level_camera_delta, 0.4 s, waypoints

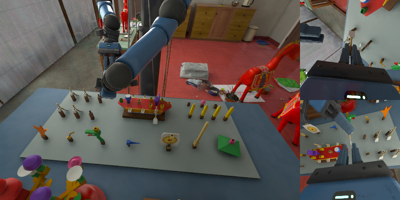R -175 336 537, -2 69 -72, -100 3 5, 16. L -184 374 444, -47 70 54, -2 60 -80, 11. Base. Camera 560, 3 69 72, 100 -4 0

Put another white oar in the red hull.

R489505500502507499512 L504494501499501499496 B500500500
